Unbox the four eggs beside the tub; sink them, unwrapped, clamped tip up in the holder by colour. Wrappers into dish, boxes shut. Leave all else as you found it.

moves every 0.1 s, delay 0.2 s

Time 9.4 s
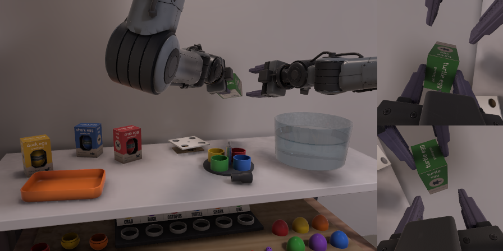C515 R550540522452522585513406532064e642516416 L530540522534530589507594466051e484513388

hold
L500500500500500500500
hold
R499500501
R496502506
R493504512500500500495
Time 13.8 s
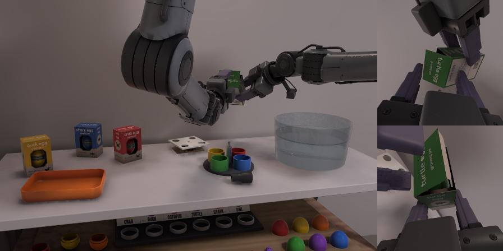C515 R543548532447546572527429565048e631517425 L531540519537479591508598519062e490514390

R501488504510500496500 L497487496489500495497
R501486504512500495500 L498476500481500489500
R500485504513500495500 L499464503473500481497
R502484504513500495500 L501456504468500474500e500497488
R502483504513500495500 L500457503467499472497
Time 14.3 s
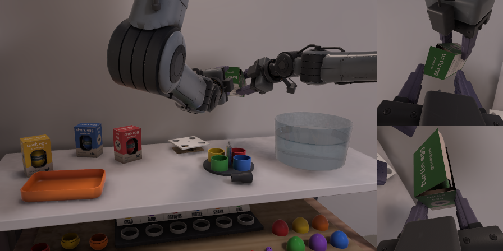C515 R543542534450535579520416550048e633517425 L529534514535495594519598498053e487512380

R501483505512501495500 L500464501469497473500
R500483505511500495500 L500474504473493474497
R500483504511500496500 L502483508476489475500
R503483504510500496500 L505488513476487475497
R502483504509500496500 L506490516475486476500
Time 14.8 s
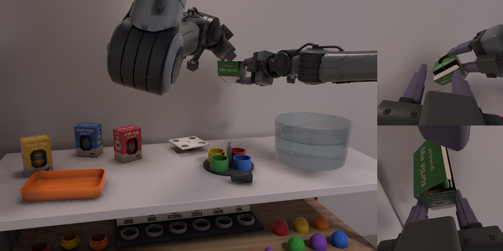C515 R544533536452520586512405529048e634517427 L529514516535529589564562455047e486512381

R500483505509500497500 L506491518475486478497
R500486504508500497500 L507492517476487481500e528506553
R501490502507500497500 L506495514480490486497
R501494501505500498500 L505499510485494491500
R500497500503500499500 L502509505490497497497
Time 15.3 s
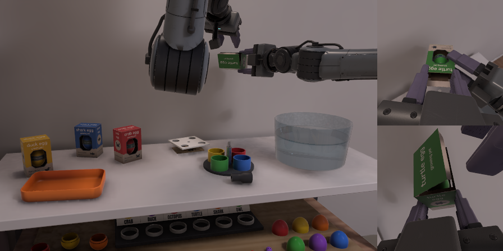C515 R544525538453510588506401514048e635517429 L532509524531552580589513457041e497516403

R500499500503500499500 L501517500494499500500
R500500500 L499518494500500500497
R500500500502500499500 L497514490505500498500
L495512487512500495497
R500500500501500500500 L495511487517501493500
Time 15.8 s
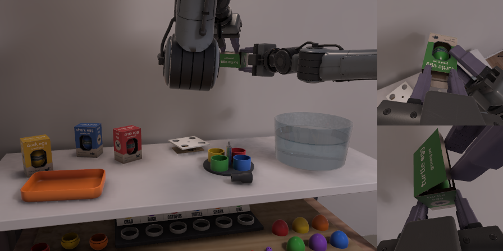C515 R545523538454505588503400507048e636517430 L533515525530560574593500462032e502516410

R500500500501500500500 L496515491517500493497
R500500500 L498516498515499494500
R500499501501500500500 L501516504511499496497
R500500500 L502512506508500497500
R500500500501500500500 L503505508508500497497
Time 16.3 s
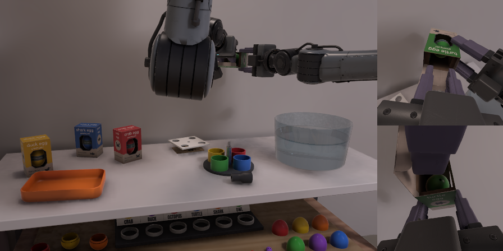C515 R545523538454503589502400505048e636517430 L532522521536537586592500462026e499516387

R500500500501500499500 L504500508511500495500
L505495509517500493497
R497500497500499500500 L505493509520500492500
L502495505514500494500
hold
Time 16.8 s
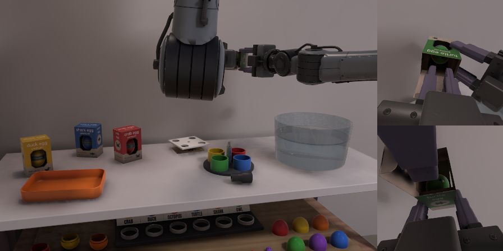C515 R544523538454502589501400503048e636517430 L533524526538511592592500462017e503516386

hold
hold
hold
R501500500503500499500 L503503506502500499500
R501500499506500498500 L505505513506500497500
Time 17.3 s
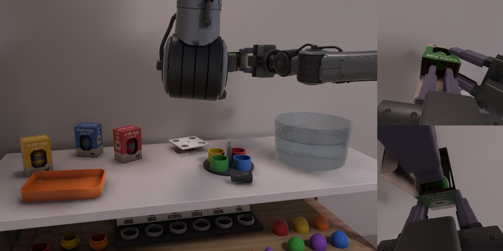C515 R545523538454502589501400503048e636517430 L534523526538501592592500462017e504516387

R501499500511500496500 L507504516511500495500
R500497500516500494500 L506502514515500494500
R499491497520500492500 L503497506520500492500
R498483493523500490500 L500490497523500490500
R497474487525500489500 L499481490525500489500
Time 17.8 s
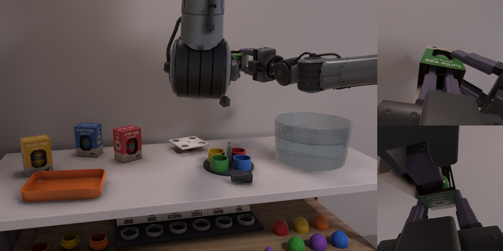C515 R545522538453488588493402483048e637517432 L536524533538481591592500462017e506517394

R496466483527500489500 L498473487528500489500
R495463482528500489500 L497470486528500489500
R495466483526500490500 L496471487526500489500
R496471485523500491500 L496478485523500490500
R497477488519499492500 L495487483519500492500
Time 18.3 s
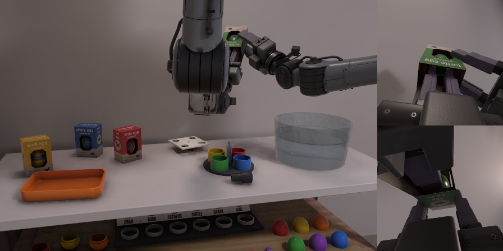C515 R543508531449461576476421443048e642515438 L535514528530437572592500462017e507517405

R498487493511499495500 L495500485511500495500
R500497498503500499500 L495510488
R500503500498500502500 L496514491498500501500
R500508503494500503500 L497513495494500503500
R502514508488500505500 L498513499489500505500
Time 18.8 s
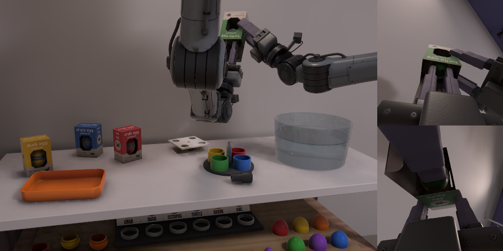C515 R542498526443447563469442424048e646513444 L533511519521418552592500462017e506516412

R503520511482500507500 L499514502483500507497
R504528514476500509500 L500516505476500510496
R504533517471500512500 L501517507471500512509
R504534517469500513500 L501516509470500513500
R504532516470500512500 L501515510470500513500e503498472
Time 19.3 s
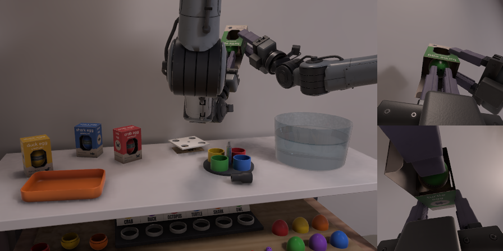C515 R543507530448460576476422442048e642515438 L532517520530437572592500462013e505517399

R504525513474501510500 L500510508474500511500
R503517508480501508500 L501505505479500508500
R501509504486500506500 L500501503485500506500
R500503501492500503500 L500499502491500504525
R500500500496500501500
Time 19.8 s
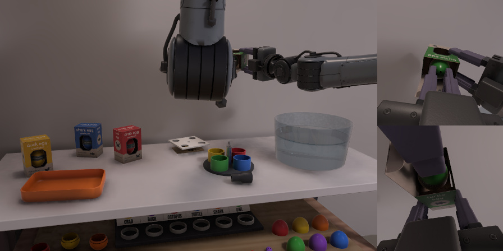C515 R545523538454494588496400491048e637517432 L533524524538489592592500462016e506516386

hold
L501500499
R500500500501500500500 L501500500
R500499500505500498500 L502502504504500498500
R500498500509500497500 L504504509508500496500
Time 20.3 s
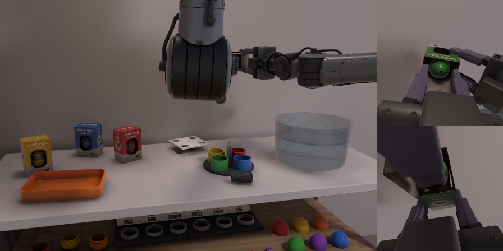C515 R545523538454498589498400497048e637517431 L533523524538494592592500462041e505516385

R500496500510500496500 L504503509510500496500
R500495499509500496500 L503501507509500497500
R499495497507500497500 L502498504507500497500
R499494497506500498500 L501496502506500497497
R500496498504500499500 L501497500504500498500
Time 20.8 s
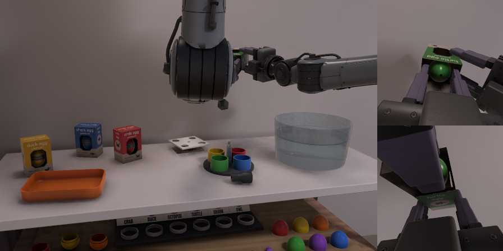C515 R545522538453488588492402482048e637517433 L534524528538479590592500462041e506517390

hold
R500500500 L500500500
hold
hold
hold
hold
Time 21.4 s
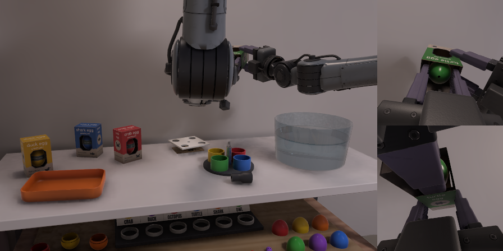C515 R545520537453484587491403477048e638517433 L535523528537474589592500462040e507517392

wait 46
L498501495496500502500
L495502489492500504500
L493503484489500505500
L492503482486500506500
L492500482484500506500
R502500500 L493498483484500506500
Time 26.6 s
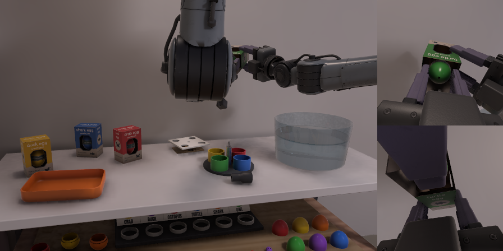C515 R545520537453484587491403477048e638517433 L533524524538485591592500462040e505516386

R510503499 L494496486486500506500
R520508497 L496496490488500505500
R533512494 L499498498491500504500
R542516490499499500500 L501500504494500503500
R538522480492498504500 L503501506495500502500
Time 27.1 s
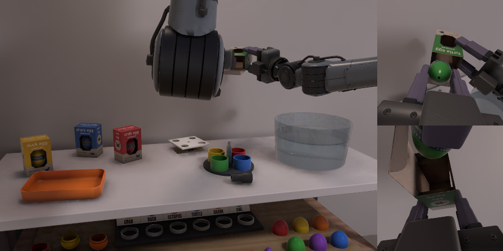C515 R549522536453484587491403478048e641516432 L529523516538515591592500462040e501514376

R526528470484497509500 L503502506495500502500
R509529463478496513500 L501502506495500502500
R498528461474496514500 L502501506495500502500
R492526461473496514500 L502501506495500502500
R490526460472496514500 L502502506496500502500
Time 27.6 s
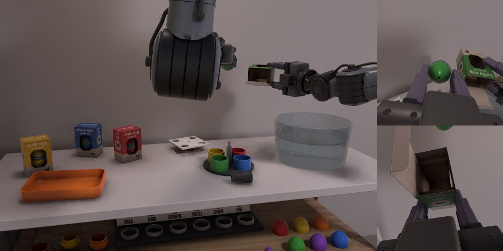C515 R565534524450497587503400499048e657513420 L530524518537527589592500462040e500515381

R489526459472496514500 L502501506496500502500
R489526458472497513500 L502501505496500502500
R490526457472499513500
R491527458473500513500
R495528459473502513500
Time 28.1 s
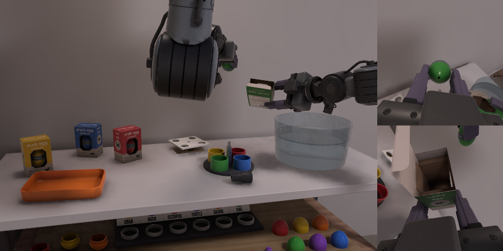C515 R560548504442524578525414545048e660509407 L531524521536535587592500462040e500516386

R501530461472504512500
R506532462471506511500
R510534464472508510500
R514535467473510508500
R515535471475511506500e497494485
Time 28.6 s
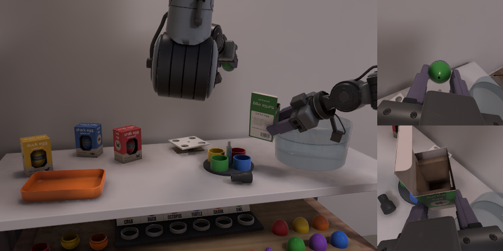C515 R559565479436549559546462580048e662505397 L531525522536536586592500462040e500516386

R512531480482508504500e495497491
R507526489489505502500
R503520497
R500516499498500500516
R500509499
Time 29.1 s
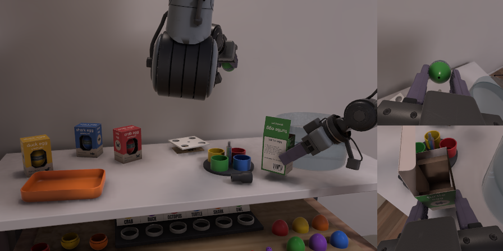C515 R565581466439563548560498580048e661503391 L531525521536536586592500462040e500516386

R500503500
hold
hold
hold
hold
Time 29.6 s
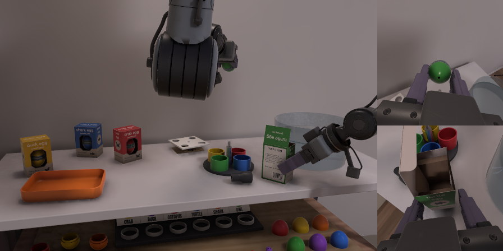C515 R565587465439564546561501579064e660504392 L531525521536536586592500462040e500516386

hold
hold
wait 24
R506494496
R512487491
R520479485501499500500
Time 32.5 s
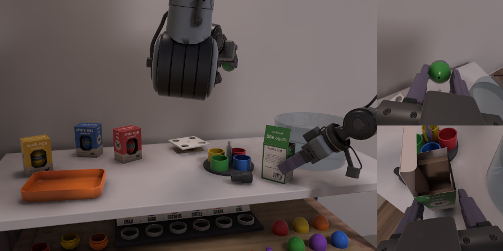C515 R565587465439564546561500579064e660504392 L531525522536536586592500462040e500516386

R523472485502497500495
R517465496507489502500
R506460510512481505500 L500500501
R499456522517479507500
R494456529520481507500
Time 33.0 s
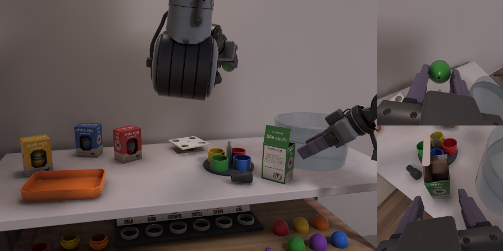C515 R575572461433560543551495586064e674495389 L531525521536536586592500462040e500516386

R487460536521485506495
R480464543522490506500
R476468547522493505500
R475472548522495504500
R474474549521497504500
